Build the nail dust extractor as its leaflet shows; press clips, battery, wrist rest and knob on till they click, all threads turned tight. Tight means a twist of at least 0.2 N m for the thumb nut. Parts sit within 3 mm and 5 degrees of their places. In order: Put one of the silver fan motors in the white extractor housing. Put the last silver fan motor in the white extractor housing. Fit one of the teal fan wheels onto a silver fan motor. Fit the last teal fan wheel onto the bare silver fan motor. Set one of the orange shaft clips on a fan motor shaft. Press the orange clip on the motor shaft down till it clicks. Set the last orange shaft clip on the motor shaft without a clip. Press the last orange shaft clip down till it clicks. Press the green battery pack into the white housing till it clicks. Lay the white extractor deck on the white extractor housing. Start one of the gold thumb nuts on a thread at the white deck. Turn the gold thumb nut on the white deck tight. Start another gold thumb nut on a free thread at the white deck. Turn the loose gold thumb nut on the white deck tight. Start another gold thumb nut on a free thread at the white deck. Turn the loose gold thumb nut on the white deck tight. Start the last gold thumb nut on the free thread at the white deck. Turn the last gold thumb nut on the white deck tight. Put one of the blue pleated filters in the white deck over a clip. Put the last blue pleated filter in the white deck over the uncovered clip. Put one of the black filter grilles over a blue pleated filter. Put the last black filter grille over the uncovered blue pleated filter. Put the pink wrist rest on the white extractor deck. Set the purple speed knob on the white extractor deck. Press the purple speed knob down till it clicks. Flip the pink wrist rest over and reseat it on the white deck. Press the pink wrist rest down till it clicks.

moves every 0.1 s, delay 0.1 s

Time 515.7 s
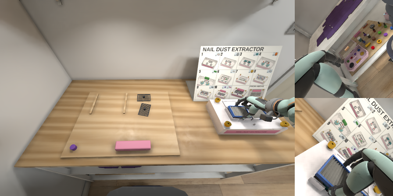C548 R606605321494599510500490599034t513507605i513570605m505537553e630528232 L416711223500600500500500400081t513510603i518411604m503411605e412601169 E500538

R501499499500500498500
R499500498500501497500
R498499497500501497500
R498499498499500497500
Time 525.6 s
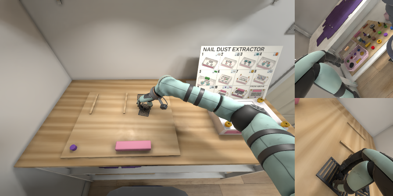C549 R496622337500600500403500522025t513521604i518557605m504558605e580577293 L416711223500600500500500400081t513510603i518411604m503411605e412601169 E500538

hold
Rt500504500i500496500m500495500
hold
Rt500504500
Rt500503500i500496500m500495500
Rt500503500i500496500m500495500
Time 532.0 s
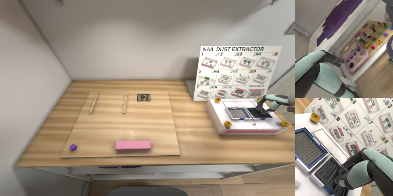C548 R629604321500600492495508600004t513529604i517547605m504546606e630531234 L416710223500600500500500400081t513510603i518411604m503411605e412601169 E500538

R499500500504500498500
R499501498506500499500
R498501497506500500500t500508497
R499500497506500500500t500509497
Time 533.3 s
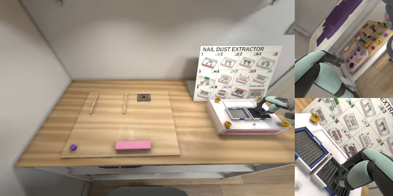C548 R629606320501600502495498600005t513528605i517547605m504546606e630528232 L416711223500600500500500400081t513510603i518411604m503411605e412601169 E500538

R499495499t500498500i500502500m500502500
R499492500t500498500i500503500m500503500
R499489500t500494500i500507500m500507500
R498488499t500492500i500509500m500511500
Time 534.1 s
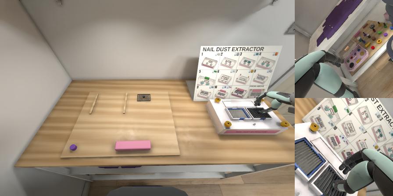C548 R624599322501600502493498600025t513520605i517558605m504559606e629526231 L416710223500600500500500400081t513510603i518411604m503411605e412601169 E500538

R454499512500493500500
R451502513500492500500
R450504514500492500500
R449504513500492500500e500528526
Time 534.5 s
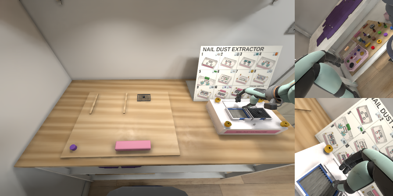C548 R604600328502600502482499598026t513520605i517559605m504559606e631533236 L416711223500600500500500400081t513510603i518411604m503411605e412601169 E500538

R449504513500492501500e498526528
R449504513500492501500m500500499
R450505513500492500500
R450505513500492500500
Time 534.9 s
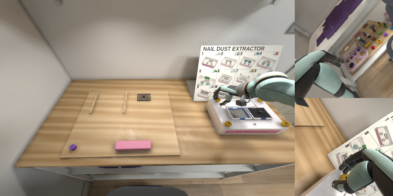C549 R582602334501600501470499595026t513520605i517559605m504559605e630545248 L416710223500600500500500400081t513510603i518411604m503411605e412600169 E500538

R450504513500492500500
R450504513500492500500
R450504513500492501500
R450505513500492501500
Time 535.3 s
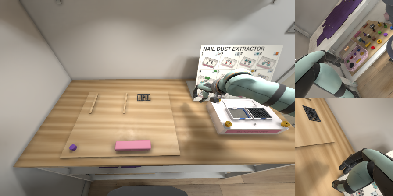C549 R560605340501600501459500591026t513520605i517559605m504559605e623557264 L416710222500600500500500400081t513510603i518411604m503411605e412600169 E500538

R451505513500492500500
R451505513500492500500
R450504513501492501500
R450504513501492501500
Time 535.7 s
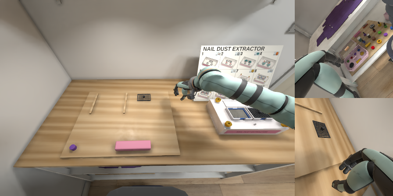C549 R538608346501600500448501585026t513520605i517559605m504559605e610564279 L416710222500600500500500400081t513510603i518411604m503411605e412600168 E500538

R451505512500492500500
R451505513500492500500
R451504513501492501500
R452504513501492501500
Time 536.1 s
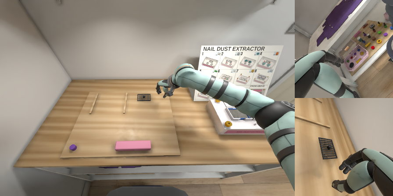C549 R516610352501600500438501578026t513520605i517559605m504559605e593569290 L416710222500600500500500400081t513510603i518411604m503411605e412600168 E500538

R457504511500493501500
R463503510500494501500
R471502508501496501500
R479501506501497501500
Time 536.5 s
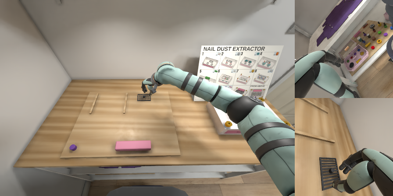C549 R498612357500600499430501571026t513520605i517559605m504559605e575570296 L416710222500600500500500400081t513510603i518411604m503411605e413600168 E500538

R490500502
R498499500
hold
hold
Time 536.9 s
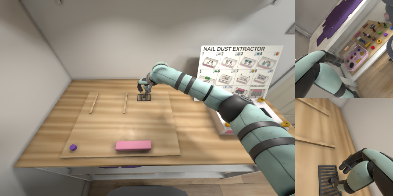C549 R494613359500600500428500570026t513520605i517559605m504559605e569571298 L416710222500600500500500400081t513510603i518411604m503411605e412600168 E500538

hold
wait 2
R502498499
hold
hold
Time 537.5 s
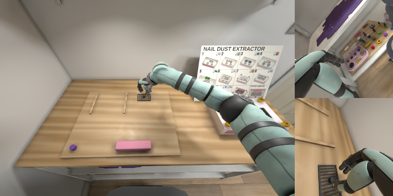C549 R494613359500600500429500570026t513520605i517559605m504559605e569571297 L416710222500600500500500400081t513510603i518411604m503411605e412600168 E500538

hold
R501503499t500501500i500499500m500499500
R501507499
R501510500
R501511500
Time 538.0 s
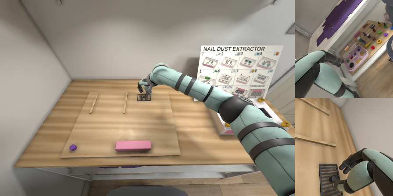C549 R494615359500600500429500570025t513521605i517558605m504558605e569572297 L416710222500600500500500400081t513510603i518411604m503411605e412600168 E500538

R501510499
R500508499
R500506499
R501504499
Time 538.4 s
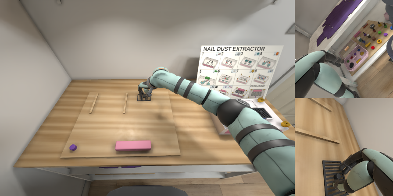C549 R494620359500600500428500570024t513521605i517558605m504558605e568574296 L416710222500600500500500400081t513510603i518411604m503411605e412600168 E500538

R501502499
hold
hold
Rt500503500i500497500m500498500
Rt500505500i500495500m500496500
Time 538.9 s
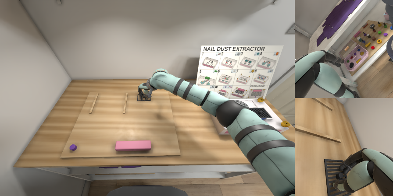C549 R494622359500600500429500570024t513521605i517558605m504558605e568575296 L416710222500600500500500400081t513510603i518411604m503411605e412600168 E500538

Ri500495500
Rt500505500i500494500m500496500
Rt500505500i500494500m500496500
Rt500505500i500494500m500496500
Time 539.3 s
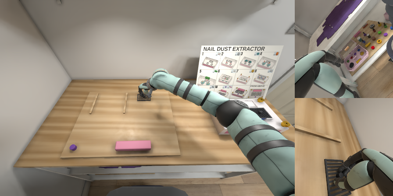C549 R494622359500600500429500570014t513526605i517551606m504553605e568575296 L416710222500600500500500400081t513510603i518411604m503411605e412600168 E500538

Rt500505500i500494500m500496501
Rt500505500i500499500m500496501
Rt500500499i500500499m500495500
Rt500500499m500494499
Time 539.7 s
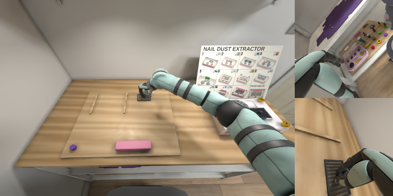C549 R494621359500600500429500570007t513529605i518549606m504549606e568575296 L416710222500600500500500400081t513510603i518411604m503411605e412600168 E500538

Rt500504499i500496499m500499499
Rt500509498i500494499m500499499
Rt501514497i500492498m500499499
Rt501514495i499491497m500496498
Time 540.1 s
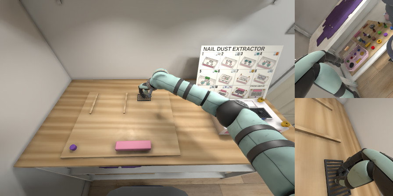C549 R494622359500600500429500570005t513530605i518548606m503547605e568575296 L416710222500600500500500400081t513510603i518411604m503411605e412600168 E500538

R502497499t501510497i499493498m500497499
R506491497
R513483495t501508497
R526480491
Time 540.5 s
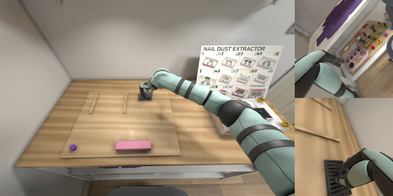C549 R496619358500600500428500570004t513531605i518547606m503548606e569574296 L416710222500600500500500400081t513510603i518411604m503411605e413600168 E500538

R538480488
R547483485t501510497i499492497m501496498
R551486484t501512497
R552489484t501512496i499491496
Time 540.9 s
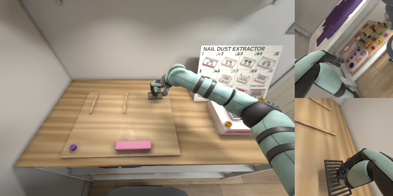C549 R513612353499600501429499570004t513531605i518547606m503548606e585572293 L416710222500600500500500400081t513510603i518411604m503411605e412600168 E500538

R551490484m500496498
R551490483i500492497
R551489483
R551489482
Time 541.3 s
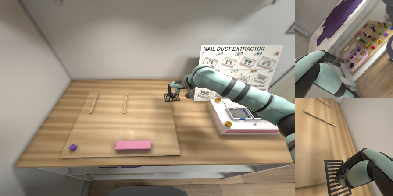C549 R535608346500600500429499570003t512531605i518546606m503548605e604568282 L416710222500600500500500400081t513510603i518411604m503411605e412600168 E500538

R551489482
R551489482
R551490482
R551490481
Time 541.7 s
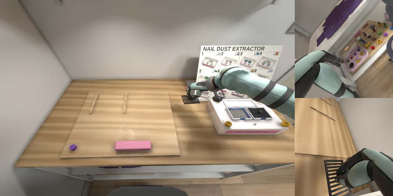C549 R557604339499600500429499570003t512531605i518546606m503548605e619562268 L416710222500600500500500400081t513510603i518411604m503411605e412600169 E500538

R550489480
R549489480
R549489480500501499500
R550490480
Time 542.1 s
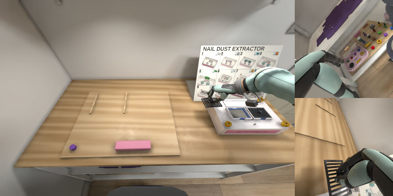C549 R579600330499600500429499570003t512531605i518546606m503548605e629552252 L416710222500600500500500400081t513510603i518411604m503411605e412600169 E500538

R549491481
R544494482
R537498485
R527503489t502510497
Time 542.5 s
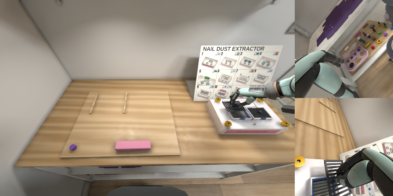C549 R600597322500600501429500570003t512531605i518546606m503548605e632541239 L416710223500600500500500400081t513510603i518411604m503411605e412601169 E500538

R517507492t502508498i499494498m500497499
R507504496
hold
R499499499
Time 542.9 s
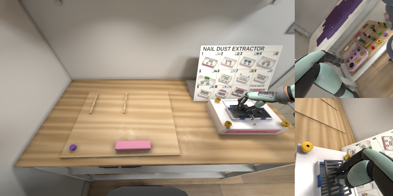C549 R606600320500600500429500570003t513531605i518546606m503548606e632537236 L416710223500600500500500400081t513510603i518411604m503411605e412601169 E500538

hold
R499499499499500500500
R500504499494502499500
R500508498491503498500e500509510
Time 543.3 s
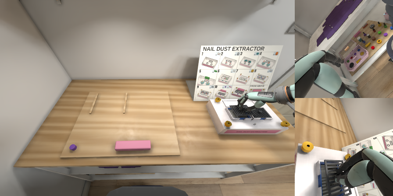C549 R606600320500600498429501571003t513531605i518546606m503548606e632538236 L416710223500600500500500400081t513510603i518411604m503411605e412601169 E500538

R500508498493502498500
R499504499
R497501499
R496499499
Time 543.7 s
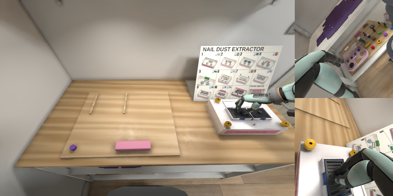C549 R606604319502599490431509572003t513531605i518546606m503548606e632541239 L416711223500600500500500400081t513510603i518411604m503411605e412601169 E500538

R498499499500500501500
R499499500500501502500
R500499501
R501499501501500502500
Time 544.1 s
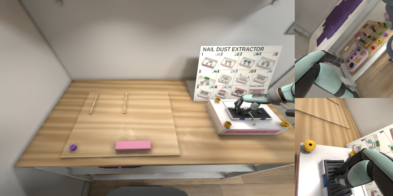C549 R606605320500599490432508573003t513531605i518546606m503548606e632542239 L416711223500600500500500400081t513510603i518411604m503411605e412601169 E500538

R500500500504499502500
R500501498506500501500
R500501497507500500500
R500501497506500500500
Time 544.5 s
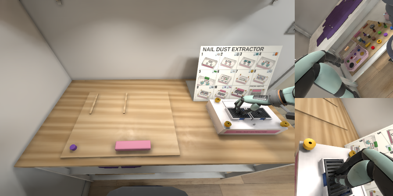C548 R606606320498600496431502573003t513531605i518546606m503547606e632542238 L416711223500600500500500400081t513510603i518411604m503411605e412601169 E500538

Ri499494497
Rt502510497i499493497
Rt502511496i499492496m501496498
Rt502512496i499491497
Rt501508497i499493497m501497498
R499499499t500503499i499498499m500499499
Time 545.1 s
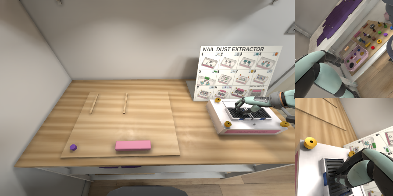C548 R606606320498600500431499573003t513531605i518546605m504548605e632540236 L416711223500600500500500400081t513510603i518411604m503411605e412601169 E500538

R499498499t500499500i500501500m499500500
Rt500498500i500501500m499501500
R499497500t500498500i500502500m500502500
R499495499t500497500i500502500m500503500
R500492499t500495500i500506500m500506500
R500490499t500491500i500510500m500509500
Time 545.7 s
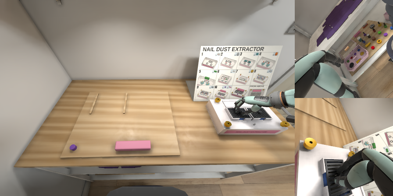C549 R606605319498600500431499573008t513529605i518549605m503550606e632539236 L416710223500600500500500400081t513510603i518411604m503411605e412601169 E500538

R498489499
R490489500500501500500
R480490501500502500500
R467494501500504500500m501500500
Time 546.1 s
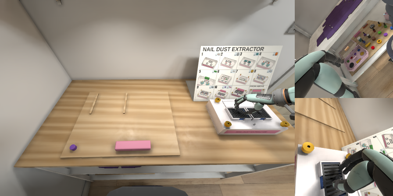C548 R604601320498600500432499573025t513520605i518558605m503559606e632537236 L416710223500600500500500400081t513510603i518411604m503411605e412601169 E500538

R456498502500506500500
R449500502500507500500
R446502502500508500500
R445503503500509500500
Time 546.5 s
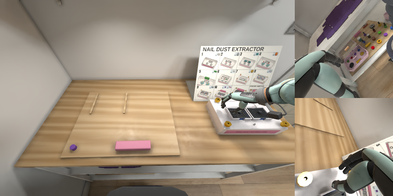C548 R587601321499600500438500578026t512520605i518559606m504559606e632540239 L416711223500600500500500400081t513510603i518411604m503411605e412601169 E500538

R446503503500509500500
R446503503500509500500
R446503503501509501500
R445502503501509501500
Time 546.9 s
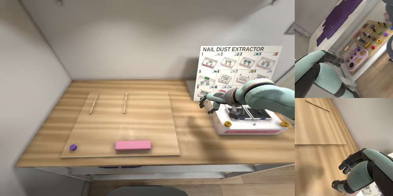C549 R563603322500600499449500586026t512520605i518559606m504559606e629552252 L416711223500600500500500400081t513510603i518411604m503411605e412601169 E500538

R445502503500509500500
R446503501500509500500
R446504498500509500500
R447503493500509500500
